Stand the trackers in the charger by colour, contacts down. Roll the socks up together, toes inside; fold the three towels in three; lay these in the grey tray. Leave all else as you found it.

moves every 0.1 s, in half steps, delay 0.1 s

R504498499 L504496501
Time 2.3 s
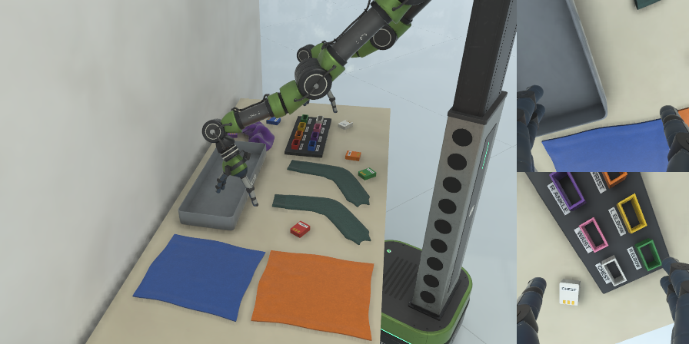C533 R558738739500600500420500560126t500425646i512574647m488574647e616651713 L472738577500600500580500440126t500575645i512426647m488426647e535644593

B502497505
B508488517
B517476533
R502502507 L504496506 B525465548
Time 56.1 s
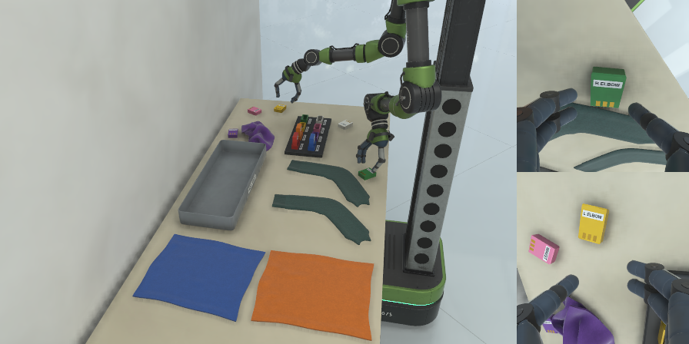C533 R521743777475597503594526479054t500464645i512535647m488535646e629669741 L595755644472595486547500412057t500538645i512463647m488463646e617661593

R489520555464524488500 L514514502
R489522555464524488500 L508516501
R488528557465522485500 L506516500
R489534555469520484500 L504516501
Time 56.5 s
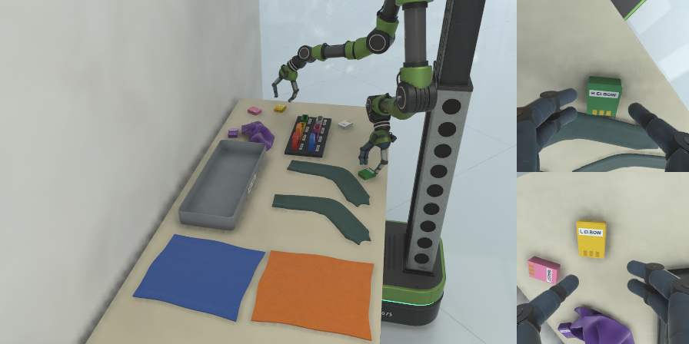C533 R519747786480597486591514462054t500464645i512535647m488535646e618667748 L597758644472595485547500412057t500538645i512463647m488463646e614662594

R489540547479514487500 L503514499
R493546535 L503514499
R497548522 L503512499
R501546511 L503512499
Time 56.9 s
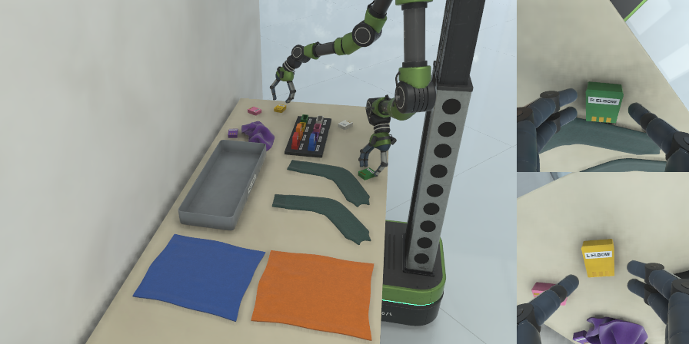C533 R517754794485595474588501453054t500464645i512535647m488535646e606663758 L597760644472595485547500412057t500538645i512463647m488463646e614662595

R501538503500500500500 L503510499
R502530501 L503510499
R503522499
R502514501 L500506500
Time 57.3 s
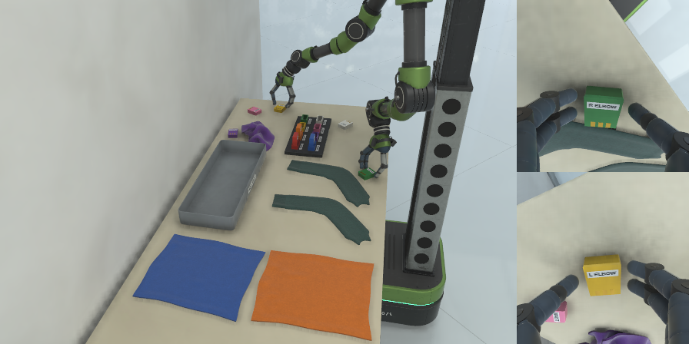C533 R517761795485595473588500453054t500464645i512535647m488535646e600659762 L598762644472595486547500412057t500538645i512463647m488463646e614662596

hold
hold
L503500499
hold
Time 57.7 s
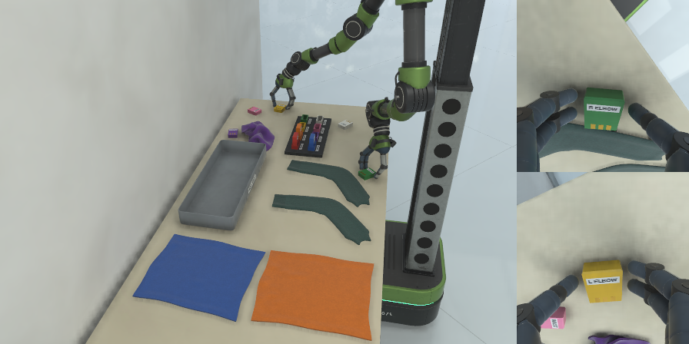C533 R517763795485595473588500452055t500464645i512535646m488535646e599658763 L597763644472595486547500412057t500538645i512463647m488463646e614663596

R501500498
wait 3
L503502499
hold
hold
Rt500504500i500496500m500496500 Lt500496500i500504500m500504500
Ri500495500m500495500 Lt500495500i500505500m500505500
Rt500505500m500495500 Lt500495500
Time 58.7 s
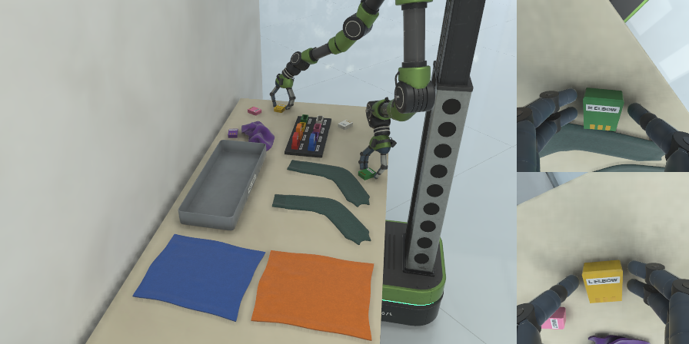C533 R517763795486595473588500453054t500464645i512536646m488535646e598658763 L598763644472595486547501412057t500537645i512463647m488464646e614663596

Rt500504500i500495500m500495500 Lt500495500i500505500m500505500
Rt500504500i500495500m500495500 Lt500495500i500505500m500505500
Rt500504500m500495500 Lt500495500i500505500m500505500
Rt500504500i500495500m500495500 Lt500495500i500505500m500505500
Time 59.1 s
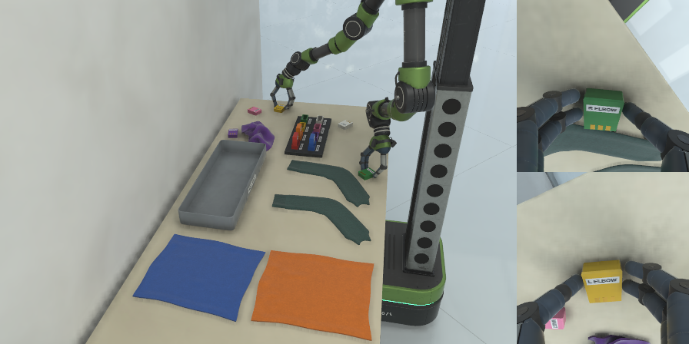C533 R517763795486595473588500452043t500470645i512532646m488528647e598658763 L598763644472595486547501412044t500530645i512467647m488471646e614663596

Rt500499500m500501500 L501500498498500499500t500495500i500505500m500505500
Ri500495500 Lt500501500i500505500m500499500
Ri500495500 Lt500501500i500505500
Rm500499500 Li500505500
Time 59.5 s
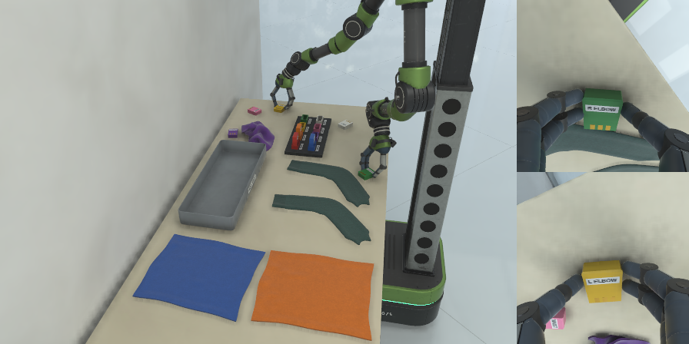C533 R517763795486595473588500452042t500470645i512529646m488529647e598658763 L598763644473595486547500412041t500529646i512471647m488471647e614663596

Ri500495500 Li500505500
L503502499t500496499i500502500m500503500
Ri500500501 Lt500489497i500506498m500508498
Rt500507499i500496499m500495499 Lt500483495i500511497m500513497
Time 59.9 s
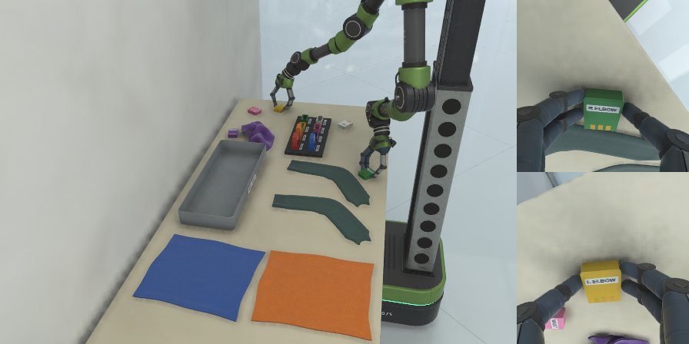C533 R517763795486595473588500452041t500469645i512527647m488528647e598658763 L598763644473595485547500412039t500528645i512472647m488472647e614663596

Rt500514496i500491497m500490497 Lt500483494i500514496m500513496
Rt500518495i500487496m500486496 Lm500514497
Rt500516495i500487496 Lt500484495
Ri500486497 Li500515497
Rm500486497 Lm500514496
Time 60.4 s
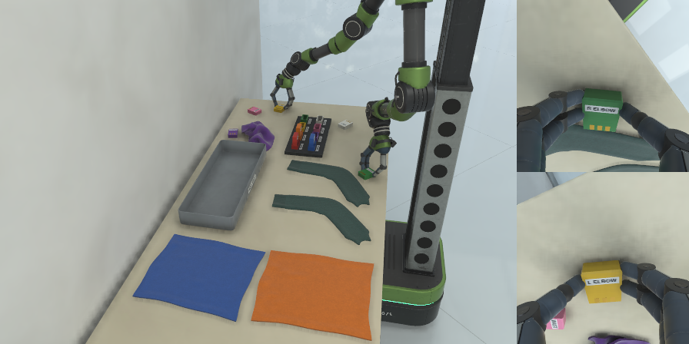C533 R517763795485595473588500452037t500473644i512526646m488526646e598658763 L598763644473595485547500412036t500526644i512472646m488472646e614663596

Rt500514496i500487497m500488497
Rt500515496i500486497m500486497
Rm500486496
R503496499t500511498i500489498m500490498
R503492499t500513497i500488497m500488497
R501480496t500512497i500490497m500490497
R502464494t500511497i500491498m500491498
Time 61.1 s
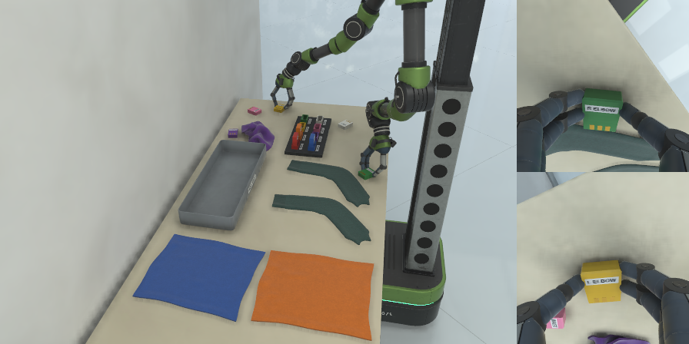C533 R517762795485595473588500452037t500472645i512526646m488526646e599658763 L598763644473595485547500412036t500526644i512472646m488472646e614663596

R507448485
R511434478
R515430465503498503500
R519430454510494509500t500512497i500490497m500490497
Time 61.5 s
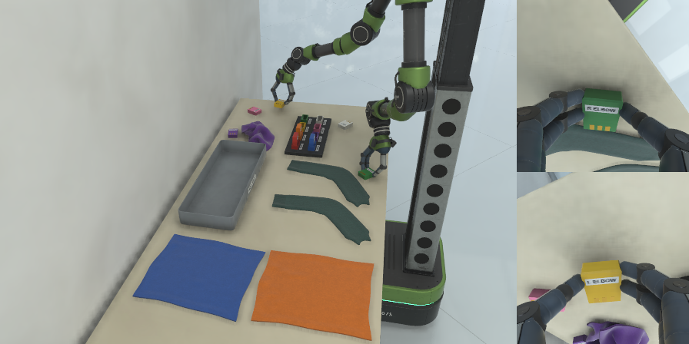C533 R518754793485595473588501453037t500472645i512526646m488526647e606662758 L598763644473595485547500412036t500526644i512472646m488472646e614663596

R522436446518490514500t500514496i500488497m500489497
R525444441525486519500t500515495i500487496m500487496
R523452440532484519500t500516495i500486496
R523460440535480515500
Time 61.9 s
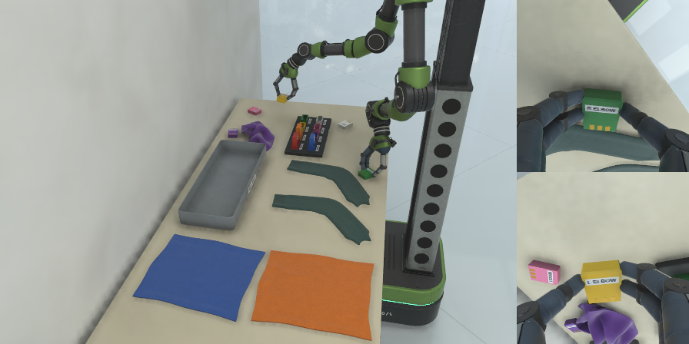C533 R521744785479596483590512458037t500472645i512526646m488526646e619668748 L598763644473595485547500412036t500526644i512472646m488472646e614663596

R522468444536478514500
R522472446536478512500t500513497i500488497m500489497
R520476450536478512500t500511497i500490497m500490497
R520480452536478512500t500510498i500490498m500491498
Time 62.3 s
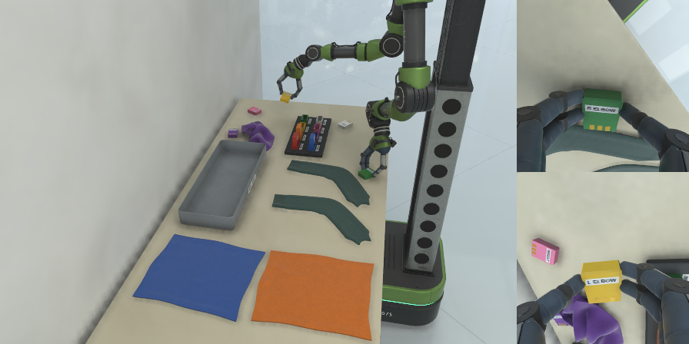C533 R524739776473596500593526473037t500472645i512526646m488526646e632669740 L598763644473595486547500412036t500526644i512472646m488472646e614663596

R519484454535476509500
R519486456535476509500
R519486456535476509500
R518490457535474509500
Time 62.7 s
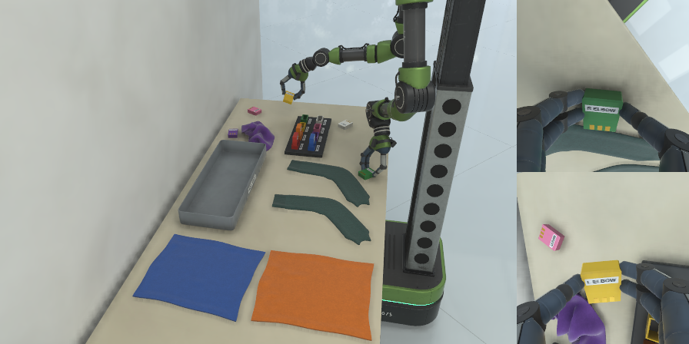C533 R527736769467593516593535492037t500472645i512526646m488526646e642669737 L598763644473595486547500412036t500526644i512472646m488472646e614663596

R518490457535474509500t500511497
R517492459535474509500
R517494461535474509500 Lt500485496i500515496
R515494461533472509500
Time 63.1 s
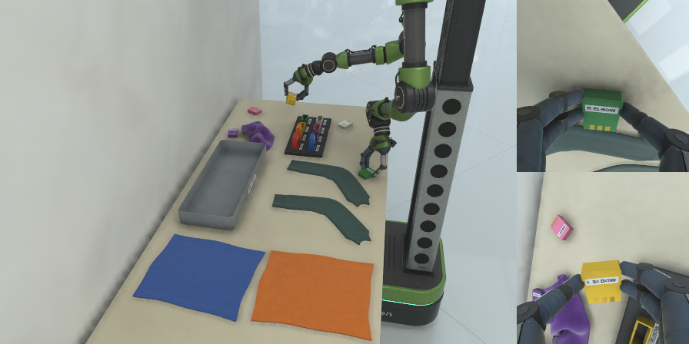C533 R529735763459587529591539513037t500472645i512526647m488526646e649668736 L598763644473595486547500412036t500526644i512472646m488472646e614663596

R515496461533472509500
R516496463533472509500
R516498463532472510500
R515498465532472510500
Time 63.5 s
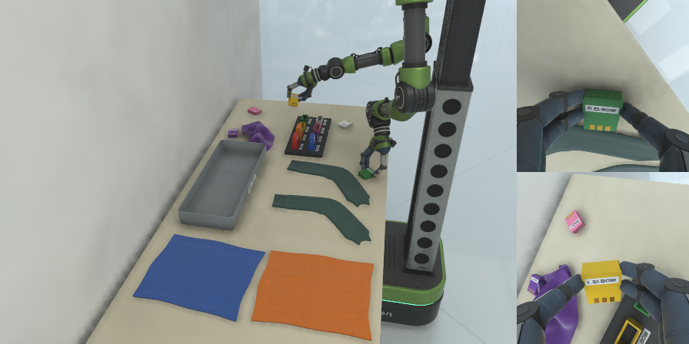C533 R532734757450578537586538535037t500472645i512526647m488526646e655667737 L598763644473595486547500412037t500526645i512473646m488473646e614663596

R515500467530474510500
R514500471529476509500i500490497
R513502473525476508500
R514502471525476508500e517496507 Le501498503
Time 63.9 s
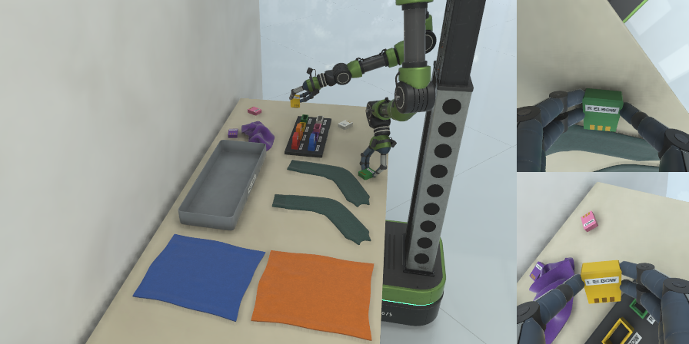C533 R533733752440568542577535553037t500472645i512526646m488526646e659667738 L598763644473595486547500412037t500526645i512473646m488473646e614663596

R514502471527472509500 Lt500486496i500513496
R514506469529470509500 Lt500490498i500510498m500510498
R515502467530470512500 Lt500488497i500511497m500511497
R515506467530470512500 Lt500486496i500513497m500512497
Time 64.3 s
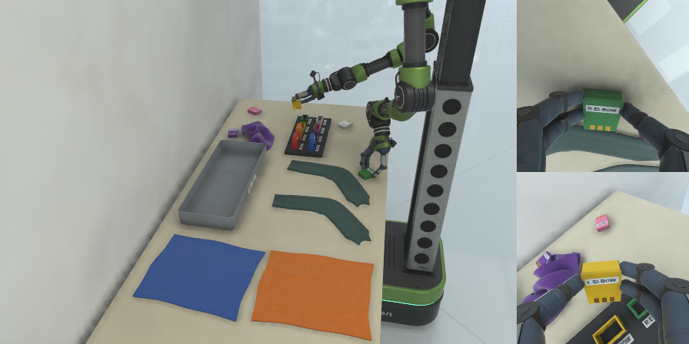C533 R535734747431558543567529569037t500472645i512526646m488526646e661666740 L598763644473595486547500412037t500527645i512473646m488473646e614663596

R514506469530470512500 Lt500484495m500513496
R514508471530470512500
R514508471530468512500 Li500514496
R514510471530468512500
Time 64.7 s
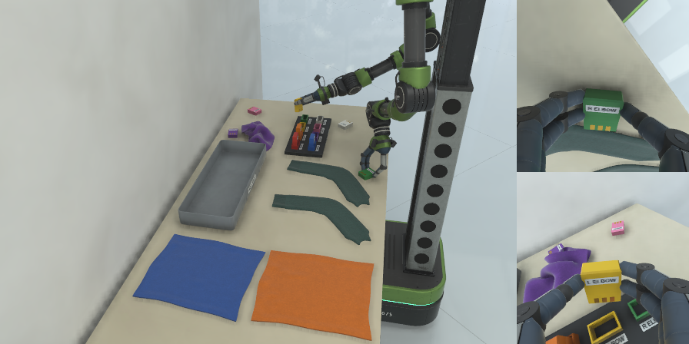C533 R537734742420546539552519583037t500472645i512526646m488526646e663665740 L598763644473595485547500412037t500527645i512473646m488473646e614663596

R514514471528468511500
R514516469529468509500 Lt500488497i500511498m500510498
R514520469527468509500 L500500500t500489498i500510498m500509498
R514526471521472507500 Lt500487497i500511498m500510498
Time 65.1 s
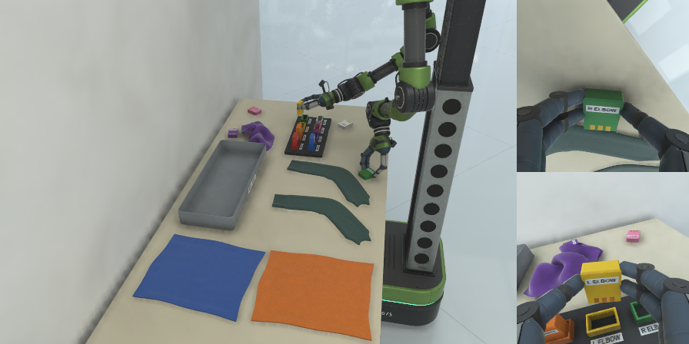C533 R539736737411535531535507593037t500472645i512526646m488526646e663665739 L598763644473595485547500412037t500527645i512473646m488473646e614663596

R512532475516478503500 Lt500487497
R508532482 Lt500489497i500509498m500509498
R506530489
R502524494
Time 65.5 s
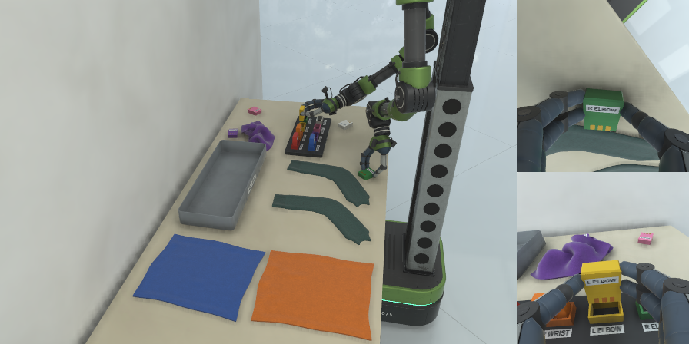C533 R541741733408531523524499597037t500472645i512526646m488526646e661666739 L598763644473595485547500412037t500527645i512473646m488473646e614663596

R501516498
R501510498
hold
hold
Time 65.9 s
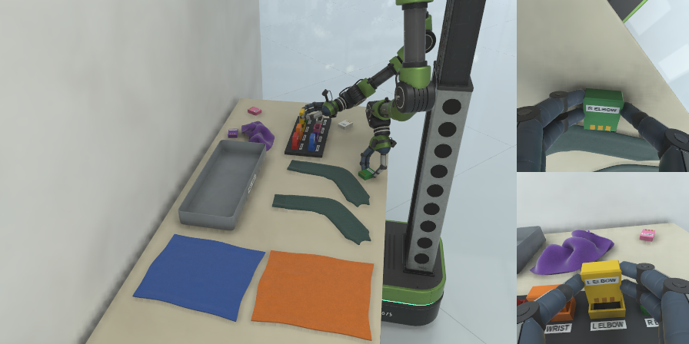C533 R541744733408531523524499597037t500472645i512526646m488526646e658667739 L598763644473595485547500412037t500527645i512473646m488473646e614663596

R502500501
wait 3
R499502502
R499504502
R499508504501500503500
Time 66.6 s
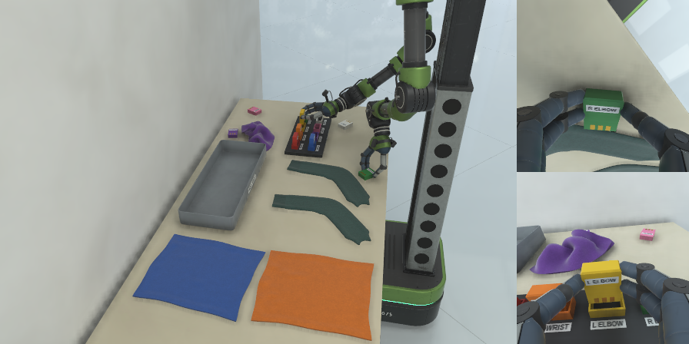C533 R541744733408531523524499597037t500472645i512526646m488526646e658667739 L598763644473595485547500412037t500527645i512473646m488473646e614663596

R499510504501502503500
R499512504
R499514502
R500516500
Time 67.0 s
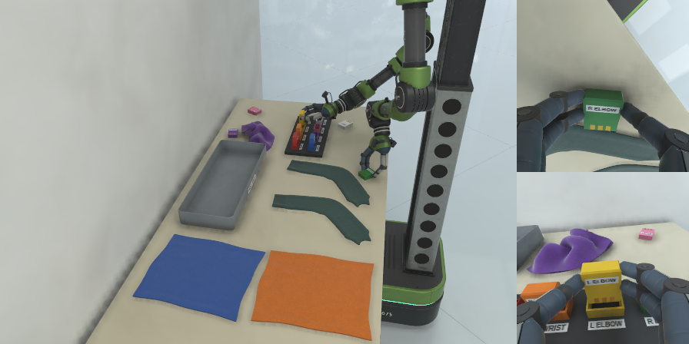C533 R541746733408530524524499597037t500472645i512526646m488526646e656667739 L598763644473595485547500412037t500527645i512473646m488473646e614663596

R500516500
R502514501
R500514500
R500514500
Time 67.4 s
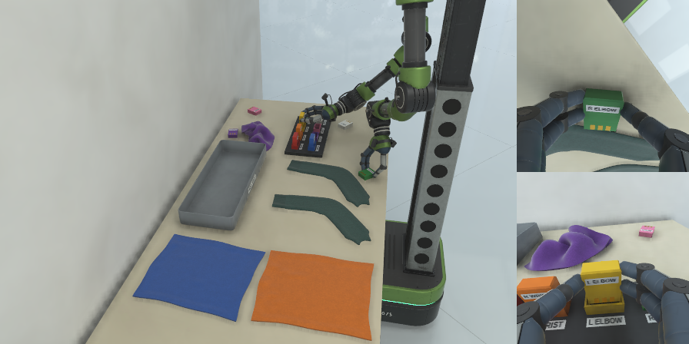C533 R541749733408530524525499597037t500472645i512526646m488526646e654667739 L598763644473595485547500412037t500527645i512473646m488473646e614663596

R500514500
R502516501
R502512501
R502510501
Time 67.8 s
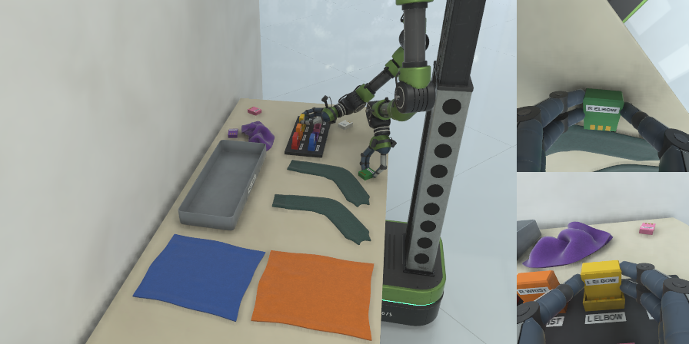C533 R541751733408530524525499597037t500472645i512526646m488526646e652668739 L598763644473595485547500412037t500527645i512473646m488473646e614663596

R500504500
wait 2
Rt500509498i500491498m500492498
Rt500504499i500496499m500497499
Rt500499500i500501500m500501500
Rt500498500i500502500m500502500
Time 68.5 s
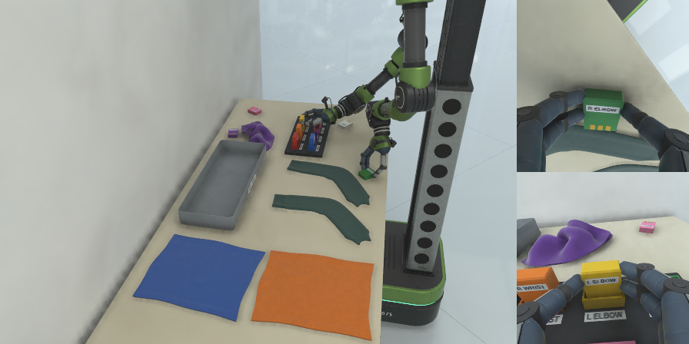C533 R540752733408530524525499597038t500471645i512526646m488526646e650668739 L598763644473595485547500412037t500527645i512473646m488473646e614663596

Rt500497500i500503500m500503500
Rt500496500i500504500m500504500
Rt500495500i500506500m500506500
Rt500497500
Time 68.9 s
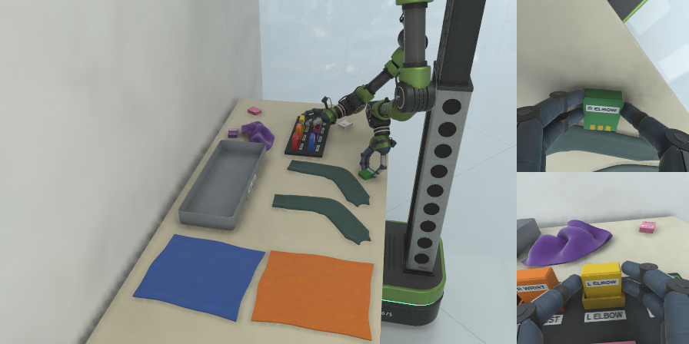C533 R540752733408530524525499597046t500467645i512530647m488530647e651668739 L598763644473595485547500412037t500527645i512473646m488473646e614663596

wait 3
Rt500500501
hold
hold
R502496501t500498500i500502500m500502500
R503488499
